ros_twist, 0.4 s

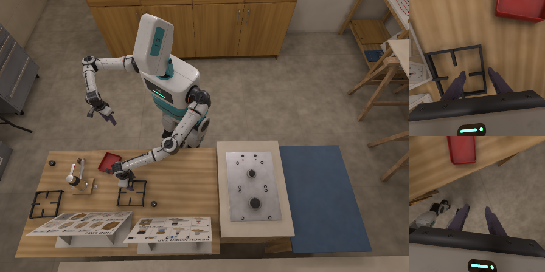R 400 -250 978, -1 0 -100, 12 -99 0, 50. L 609 99 846, 0 1 -100, -81 -59 0, 69. Base. Camera 667 728 2258, -37 -29 -88, -59 81 -2

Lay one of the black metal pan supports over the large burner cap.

right_twist: {linear: {x: 0.000, y: 0.000, z: 0.000}, angular: {x: 0.00, y: 0.00, z: 0.00}}
right_gripper: {position: 0.051}
left_twist: {linear: {x: 0.000, y: 0.001, z: -0.002}, angular: {x: 0.00, y: 0.00, z: 0.00}}
left_gripper: {position: 0.029}
cmd_vel: {linear: {x: 0.000, y: 0.000}, angular: {z: 0.000}}
